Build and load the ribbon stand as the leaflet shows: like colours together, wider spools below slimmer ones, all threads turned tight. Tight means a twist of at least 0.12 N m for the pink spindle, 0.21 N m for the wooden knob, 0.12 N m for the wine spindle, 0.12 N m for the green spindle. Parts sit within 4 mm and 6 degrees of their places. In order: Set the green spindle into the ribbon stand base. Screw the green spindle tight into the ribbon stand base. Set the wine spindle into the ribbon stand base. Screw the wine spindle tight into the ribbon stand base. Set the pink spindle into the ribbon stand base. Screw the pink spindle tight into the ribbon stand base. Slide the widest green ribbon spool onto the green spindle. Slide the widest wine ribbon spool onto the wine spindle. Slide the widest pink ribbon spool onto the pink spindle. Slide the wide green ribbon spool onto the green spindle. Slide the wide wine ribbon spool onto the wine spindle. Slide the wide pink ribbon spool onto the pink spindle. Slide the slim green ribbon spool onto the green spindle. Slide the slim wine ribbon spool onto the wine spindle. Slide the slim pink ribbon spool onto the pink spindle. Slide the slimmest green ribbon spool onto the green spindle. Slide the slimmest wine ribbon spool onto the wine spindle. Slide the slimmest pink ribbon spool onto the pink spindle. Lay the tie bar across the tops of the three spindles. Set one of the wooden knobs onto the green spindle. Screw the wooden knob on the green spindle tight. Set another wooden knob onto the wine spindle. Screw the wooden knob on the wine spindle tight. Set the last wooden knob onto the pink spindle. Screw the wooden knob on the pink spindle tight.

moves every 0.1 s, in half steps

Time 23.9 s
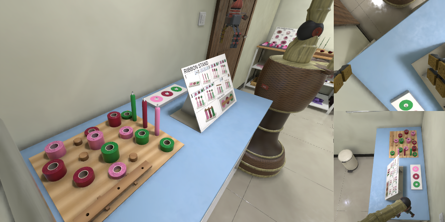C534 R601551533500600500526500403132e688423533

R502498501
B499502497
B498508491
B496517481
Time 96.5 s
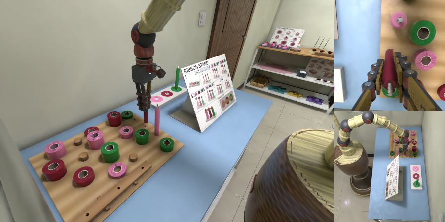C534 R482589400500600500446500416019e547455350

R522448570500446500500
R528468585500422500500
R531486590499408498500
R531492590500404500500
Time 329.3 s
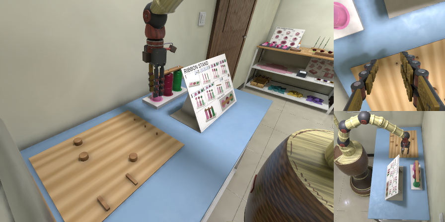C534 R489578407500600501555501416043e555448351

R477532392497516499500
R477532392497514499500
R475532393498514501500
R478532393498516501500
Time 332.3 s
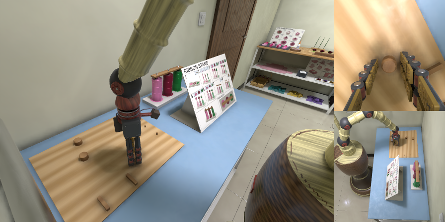C534 R475613350500600500534500406043e535460329

hold
R503498501
hold
hold
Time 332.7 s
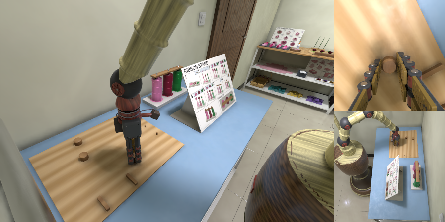C534 R475614350500600500534500406028e535461329

hold
hold
R502478499500500500490
R502454504
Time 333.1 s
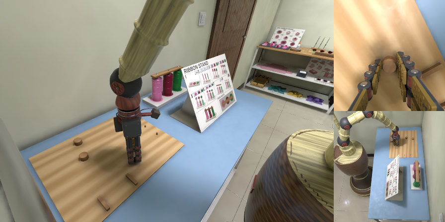C534 R475612350500600500534500406028e536460329

R506426519500498500500
R517412539500494500500
R523414563500488500500
R528426580499482498500
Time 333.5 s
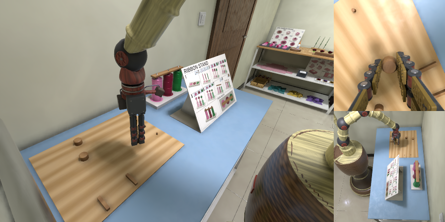C534 R478595359499600500540500408028e544450330

R531442595499474498500
R534452600500468500500
R535460602502466499500
R536464603502464499500
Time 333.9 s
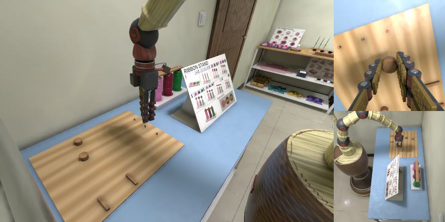C534 R485586379500600499559500419028e551446338

R537470605502464499500
R538472607502464499500
R538474607502464499500
R537476605502462499500
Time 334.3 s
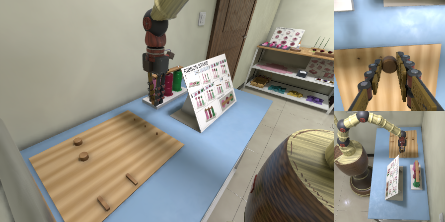C534 R492581401500600499578499437028e556446348

R537474605501464502500
R537474605501464502500
R537474605502464499500
R537474605502464499500
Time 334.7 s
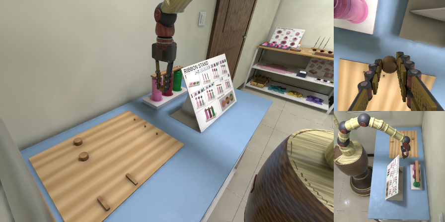C534 R500576423500600499591500459028e559449358

R537476605502464499500
R537474605501464502500
R536474603503464501500
R536474603503464501500
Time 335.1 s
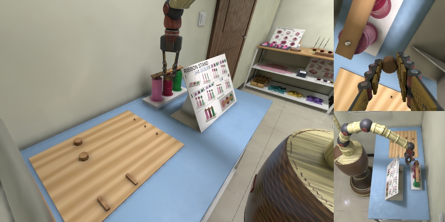C534 R507572444500600499599500484028e563453368

R536474603502464499500
R536474603500464500500
R536474603502466499500
R535474602503470501500
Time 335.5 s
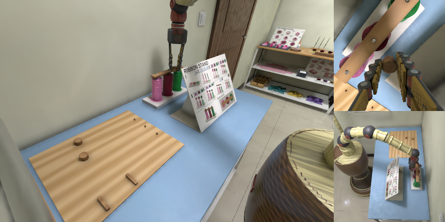C534 R515567466500600499600500509028e565461380

R533474598503478501500
R532478592503484501500
R529486578502490499500
R521496559502494499500
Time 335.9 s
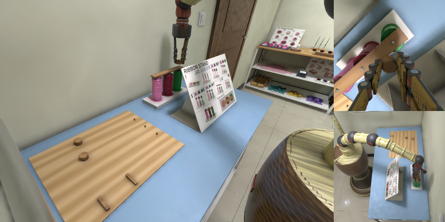C534 R521564485500600499598500519028e567473391

R512506534
R506510515
R503506501
R503500496501500502500
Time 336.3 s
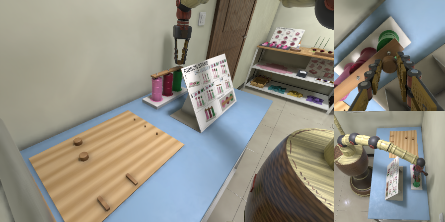C534 R522566489501600500598500520028e567479395

hold
hold
hold
R500496496
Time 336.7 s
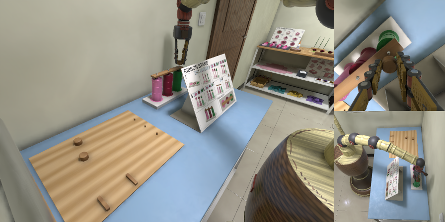C534 R522566489500600500598500520028e568479395

R499496494
R500494491
R500494491
hold
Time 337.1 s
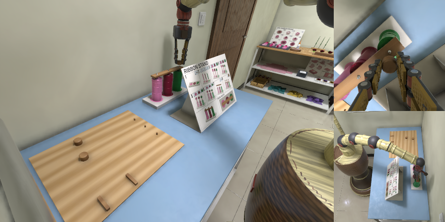C534 R522566488500600500598500520028e568478394

hold
hold
R500502504
R499506510
R497512515
